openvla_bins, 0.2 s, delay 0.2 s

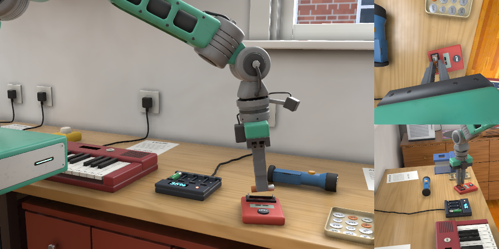R 162 130 884, 13 98 18, -11 19 -98, 13. Camera 355, 1 -98 -19

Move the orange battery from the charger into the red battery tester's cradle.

126 130 129 128 128 128 1
